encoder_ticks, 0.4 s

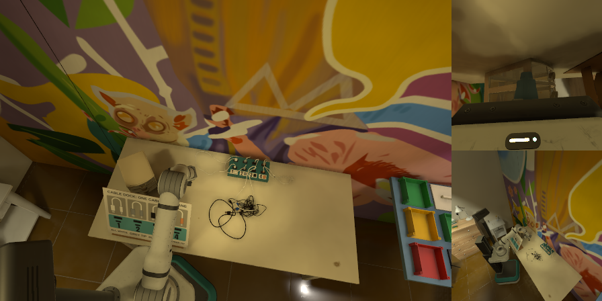R joints -29 59 96 66 56 -150, 445 411 788, -43 63 -64, -82 -57 0, 0. Torso joints 511. Base. Camera 173 -166 2194, 41 26 -87, 62 -78 6
1714,2724,3138,2802,2688,342,0,511,0,0,2048

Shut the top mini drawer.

1676,2701,3208,2853,2662,295,0,511,0,0,2048
